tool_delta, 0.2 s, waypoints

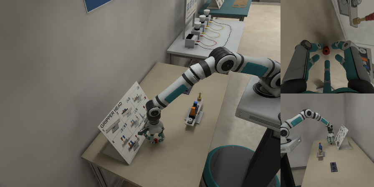R 2 960 720, 0 100 0, 33 0 94, 50, tips 0 -33 147, 32 -10 147, 20 27 147, -20 27 147, -31 -10 147. Base. Camera 1004, -6 64 77, 100 9 0

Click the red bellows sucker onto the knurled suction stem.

R499498518500500500487t500505499i495502498m497495498r503496498l505502498 B500500500
